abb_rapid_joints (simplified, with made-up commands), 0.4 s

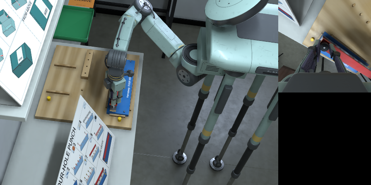R joints 42 110 -71 123 117 -94 49, 556 155 943, 0 0 -100, 59 -81 0, 26. Torso joints 598. Base. Camera 483 1234 2311, -2 -64 -77, -99 -9 10
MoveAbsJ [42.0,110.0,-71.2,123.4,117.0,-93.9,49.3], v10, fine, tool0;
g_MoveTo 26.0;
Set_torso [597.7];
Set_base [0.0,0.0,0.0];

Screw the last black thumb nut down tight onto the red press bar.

MoveAbsJ [42.3,110.3,-71.4,123.5,117.2,-93.3,99.7], v10, fine, tool0;
g_MoveTo 13.8;
Set_torso [598.7];
Set_base [0.1,0.0,0.0];
